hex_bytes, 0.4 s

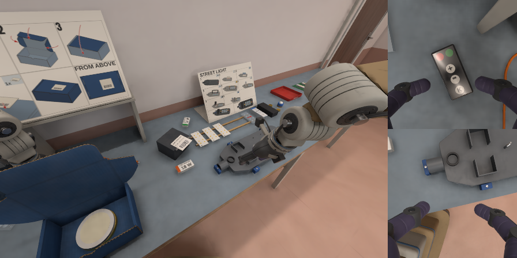R 196 397 293, -8 94 33, 97 0 25, 56, tips 0 -37 146, 0 36 146. L -556 520 274, -24 97 1, 8 1 100, 52, tips 0 35 135, 0 -34 136. Base. Head 0 41. Camera 1368, 0 66 75, 100 0 0

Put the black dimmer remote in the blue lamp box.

8008008008008008008DD8008008008008008007CF7F49C080080080092880080F7EF8007F57EF800800800800800
